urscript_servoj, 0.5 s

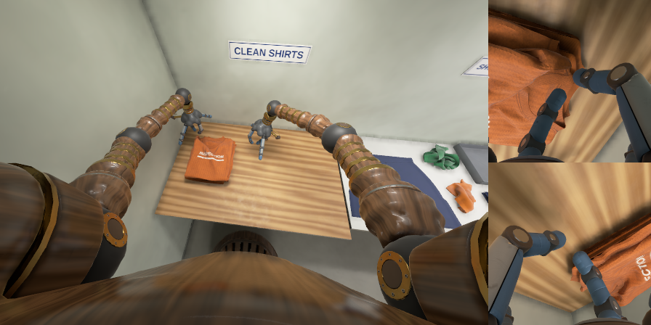R joints 13 64 -97 45 96 -64 -74, 775 -10 933, -14 31 -94, -19 93 33, 20, tips 0 -20 179, 146 0 157, 0 20 179, -146 0 158. L joints 35 59 -76 46 58 -78 -111, 825 398 950, 0 0 -100, 51 86 0, 20, tips 0 20 179, 146 0 157, 0 -20 179, -146 0 158. Torso joints 593. Base. Head 5 60. Camera 108 7 1820, 49 4 -87, 9 -100 0
servoj([0.2288, 1.1188, -1.6857, 0.7928, 1.6764, -1.1249, -1.2965]) # right
rq_move(229) # right
set_thumb([0.000, -0.020, 0.179]) # right
set_index([0.146, 0.000, 0.157]) # right
set_middle([0.000, 0.020, 0.179]) # right
set_ring([-0.146, 0.000, 0.158]) # right
servoj([0.6189, 1.0241, -1.3240, 0.8036, 1.0121, -1.3536, -1.9303]) # left
rq_move(229) # left
set_thumb([0.000, 0.020, 0.179]) # left
set_index([0.146, 0.000, 0.157]) # left
set_middle([0.000, -0.020, 0.179]) # left
set_ring([-0.146, 0.000, 0.158]) # left
set_torso([0.593])
set_base([0.000, 0.000, 0.0000])
set_head([0.0860, 1.0472])

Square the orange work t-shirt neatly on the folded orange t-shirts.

servoj([0.2277, 1.1186, -1.6850, 0.7901, 1.6770, -1.1252, -1.2982]) # right
set_thumb([0.000, -0.021, 0.179]) # right
set_index([0.145, 0.000, 0.157]) # right
servoj([0.7115, 0.9880, -1.3376, 1.0193, 0.9568, -1.4380, -1.6937]) # left
set_ring([-0.145, 0.000, 0.158]) # left
set_base([0.000, 0.000, 0.0002])
